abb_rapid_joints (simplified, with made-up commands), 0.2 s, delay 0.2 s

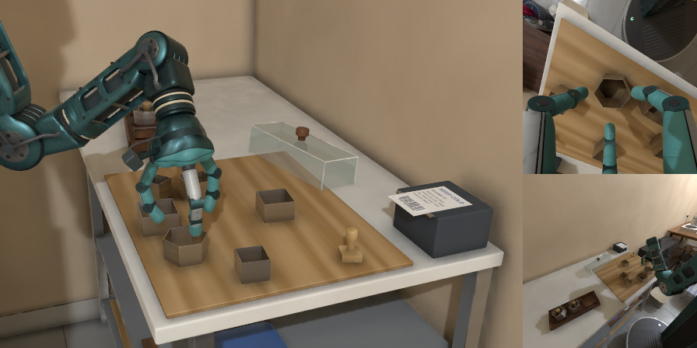R joints 70 11 118 -38 -102 -130, 142 -370 81, 1 -7 -100, 72 69 -5, 74, tips 0 -45 152, 39 23 152, -39 22 152. Torso joints 667. Camera -629 -808 541, 85 35 -40, 39 -92 2
MoveAbsJ [69.9,10.7,117.9,-38.1,-102.4,-129.9], v10, fine, tool0;
g_MoveTo 73.6;
Set_thumb [0.0,-45.2,152.4];
Set_index [39.1,22.6,152.1];
Set_middle [-38.9,22.5,152.3];
Set_torso [666.8];

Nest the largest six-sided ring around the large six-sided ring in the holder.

MoveAbsJ [70.4,10.0,117.2,-38.0,-101.5,-129.0], v20, fine, tool0;
g_MoveTo 74.1;
Set_thumb [0.0,-45.4,152.4];
Set_index [38.8,22.5,152.2];
Set_middle [-38.6,22.4,152.3];
